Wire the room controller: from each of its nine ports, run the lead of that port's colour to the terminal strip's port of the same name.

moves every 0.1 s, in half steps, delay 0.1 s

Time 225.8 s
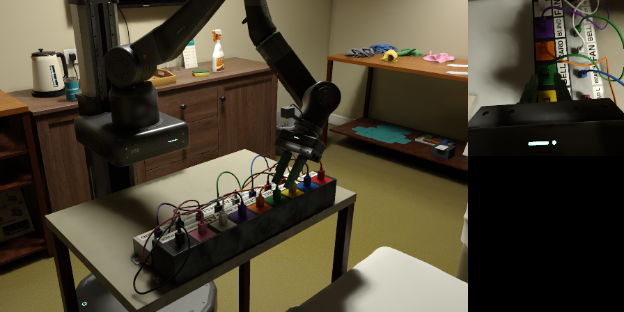C523 R529610484459581457433505574028e503493544

R504398509498514460500
R493404505500522448500
R481432506504528446500
R472464510508532451500
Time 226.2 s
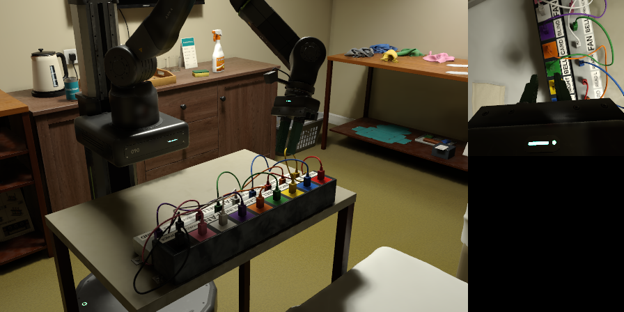C523 R528591486483591461450526583028e485474548

R466488512510534457500
R460496512511534459500
R456498514511534459500
R458498513509534459500
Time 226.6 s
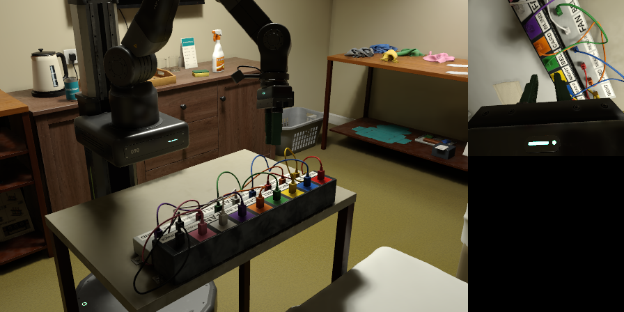C523 R520589488504595470481530594028e472466549

R458498513508534456500
R458500513506532452500
R458498513503526449500
R460498512497520445500
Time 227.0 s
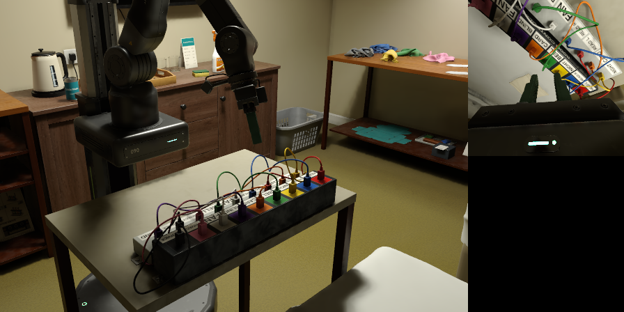C523 R512589491530591470513527595028e462461550

R460498512494516444500
R460500514493516447500
R462506514496526448500
R462516514503536451500
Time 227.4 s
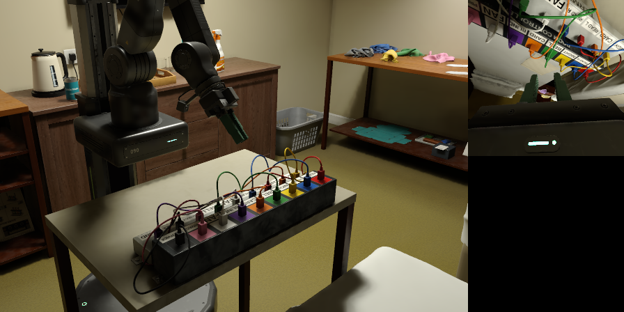C523 R503590494558571460537520591028e460461546

R462532512508544458500
R463544511510546466500
R473542507505538476500
R481528506500526485500
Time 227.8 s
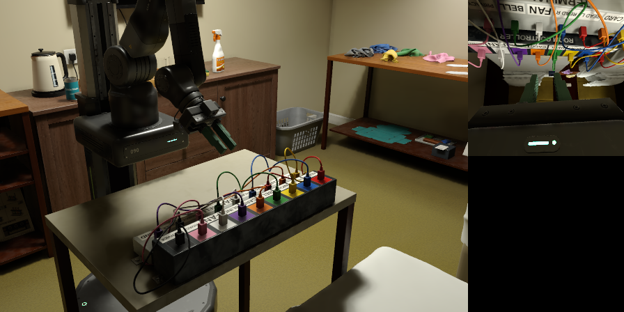C523 R496598496560559446566502575028e476472537

R489514505499514492500
hold
hold
hold
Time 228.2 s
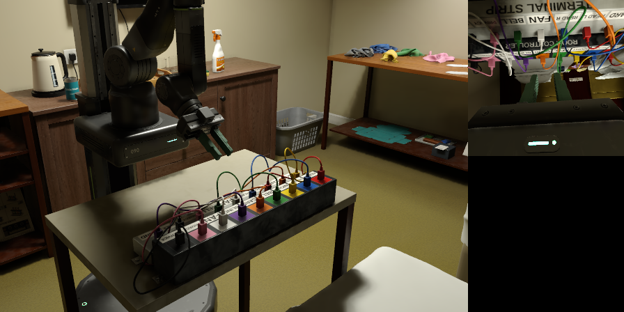C523 R495600496558557441571500570028e481476536

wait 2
R501500502
hold
R501500502
hold
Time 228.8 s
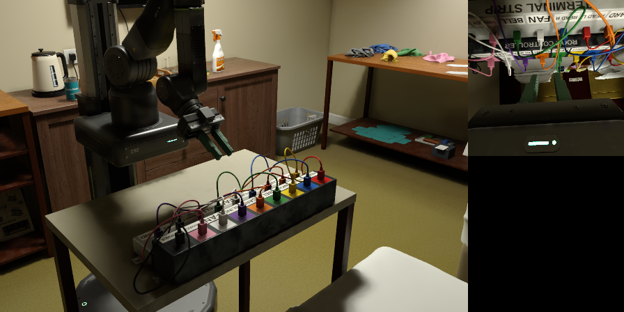C523 R495600497558557442571500571028e481476536

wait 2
R497500499503500503500
R492500490510498513500
R482498477516498522500
R467498457522502528500
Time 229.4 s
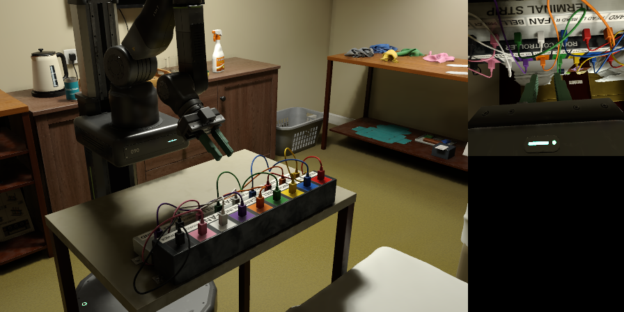C523 R494600495555563445570501571028e473471538

R456500440528508530500
R449500430534514529500
R446500427538518530500
R443502426540518529500
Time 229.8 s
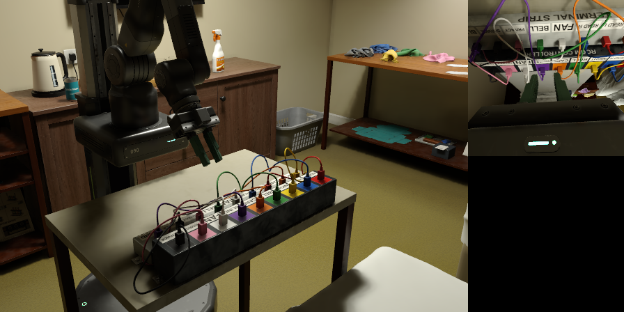C523 R485600482536583458575501567028e457464536

R443502426541514531500
R443502426544510532500
R444500428542504534500
R444500428541500535500
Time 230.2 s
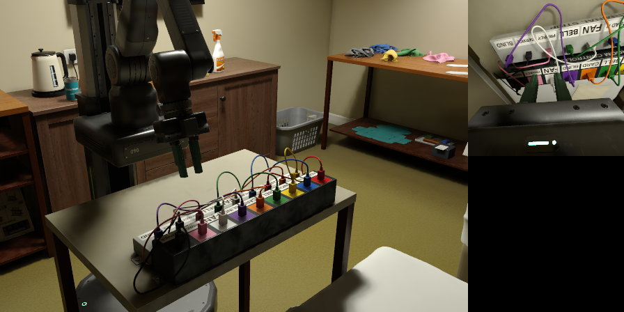C523 R474600466513598483580499560028e453468525

R446502432539496536500
R453512439541492537500
R463528453541492535500
R476548473536492530500
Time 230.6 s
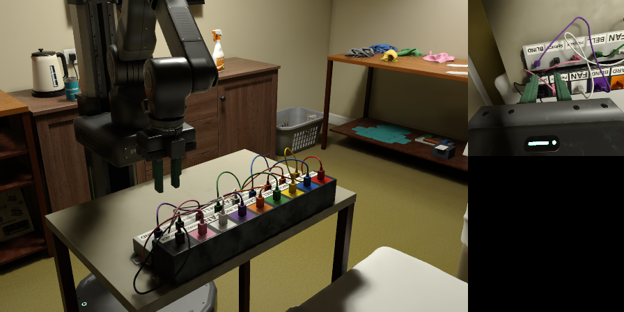C523 R462603450484597517577502563028e457483507

R487562490529494523500
R496554500516496513500
R499538503507498506500
R500516504
